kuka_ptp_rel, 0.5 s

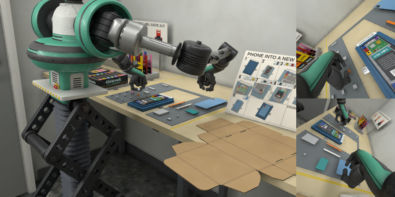R joints 64 54 -67 80 107 -68 -66, 517 -231 98, 0 0 -100, 15 99 0, 1, tips 18 34 106, 18 58 107, 6 43 73, -10 40 65, -21 39 59. L joints 64 54 -93 125 23 -73 86, 414 132 35, 0 1 -100, -100 -5 0, 6, tips 18 -32 106, 18 -62 108, 6 -43 74, -10 -40 66, -21 -39 60. Torso joints 306. Base. Camera -533 -1125 522, 59 74 -32, 78 -63 -1

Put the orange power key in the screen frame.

R: PTP_REL {A1 -0.02, A2 0.03, A3 0.03, A4 0.08, A5 -0.04, A6 0.01, A7 0.05}
R: GRIP(1.9)
R: SET_thumb({thumb_x 0.0, thumb_y 0.0, thumb_z 1.3})
R: SET_index({index_x 0.0, index_y 2.5, index_z 1.3})
R: SET_middle({middle_x -0.2, middle_y -0.1, middle_z 1.1})
R: SET_little({little_x 0.4, little_y 0.2, little_z 1.0})
L: PTP_REL {A1 -2.21, A2 -0.89, A3 -0.86, A4 -2.47, A5 -2.79, A6 1.95, A7 0.91}
L: GRIP(5.7)
